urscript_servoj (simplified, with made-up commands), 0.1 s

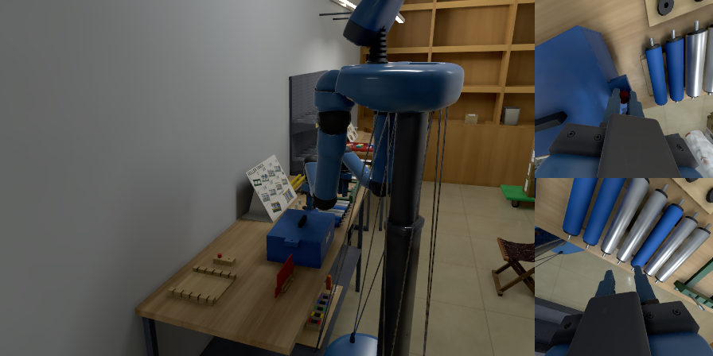R joints 28 -7 121 0 -113 -87, 343 -357 993, 1 -1 -100, 85 -52 1, 36. L joints -47 14 94 1 -109 36, 376 -108 988, -1 -1 -100, -20 -98 1, 16. Torso joints 824. Base. Camera -607 1412 1700, 61 -73 -30, -77 -63 -2
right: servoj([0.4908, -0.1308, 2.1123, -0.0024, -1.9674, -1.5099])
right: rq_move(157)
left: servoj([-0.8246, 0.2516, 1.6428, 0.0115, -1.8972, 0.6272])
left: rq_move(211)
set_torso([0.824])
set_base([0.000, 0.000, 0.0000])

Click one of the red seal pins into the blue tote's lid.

right: servoj([0.4910, -0.1321, 2.1127, -0.0023, -1.9666, -1.5099])
left: servoj([-0.8239, 0.2523, 1.6473, 0.0081, -1.9020, 0.6268])
left: rq_move(171)
set_base([0.000, 0.000, 0.0003])
